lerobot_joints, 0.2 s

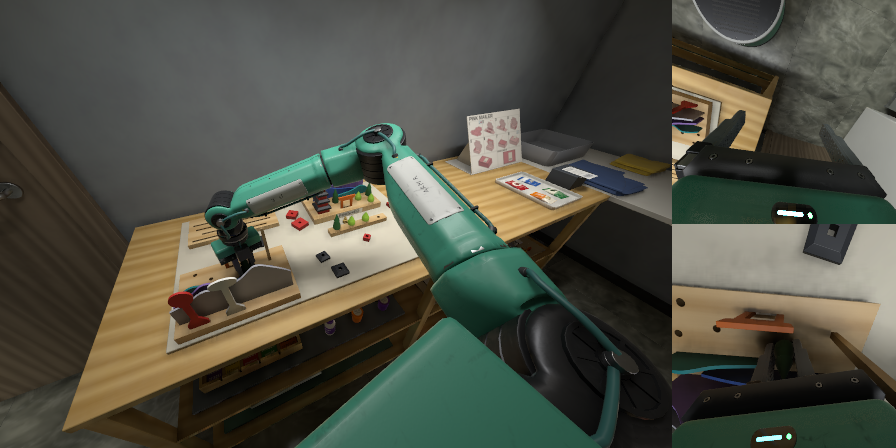R joints 100 22 -113 90 -81 70 59, 622 -74 55, 2 1 -100, 9 -100 -1, 27. L joints 116 75 -96 124 107 -102 51, 431 365 255, 0 0 -100, 0 100 0, 110. Torso joints 545. Base. Head -34 39. Camera 126 -47 567, 64 -44 -63, -57 -82 0
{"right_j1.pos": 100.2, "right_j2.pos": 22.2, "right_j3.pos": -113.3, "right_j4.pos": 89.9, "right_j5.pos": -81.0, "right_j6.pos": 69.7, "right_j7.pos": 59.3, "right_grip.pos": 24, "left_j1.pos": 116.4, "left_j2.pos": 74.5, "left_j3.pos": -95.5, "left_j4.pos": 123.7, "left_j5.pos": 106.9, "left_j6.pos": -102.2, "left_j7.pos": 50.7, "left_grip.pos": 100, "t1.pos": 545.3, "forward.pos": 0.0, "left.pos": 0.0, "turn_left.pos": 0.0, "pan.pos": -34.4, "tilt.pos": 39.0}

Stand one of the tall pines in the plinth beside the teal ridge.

{"right_j1.pos": 100.2, "right_j2.pos": 22.1, "right_j3.pos": -113.3, "right_j4.pos": 89.8, "right_j5.pos": -80.9, "right_j6.pos": 69.7, "right_j7.pos": 59.2, "right_grip.pos": 35, "left_j1.pos": 116.4, "left_j2.pos": 74.5, "left_j3.pos": -95.5, "left_j4.pos": 123.7, "left_j5.pos": 106.9, "left_j6.pos": -102.2, "left_j7.pos": 50.7, "left_grip.pos": 100, "t1.pos": 545.3, "forward.pos": 0.0, "left.pos": 0.1, "turn_left.pos": 0.0, "pan.pos": -34.4, "tilt.pos": 39.0}
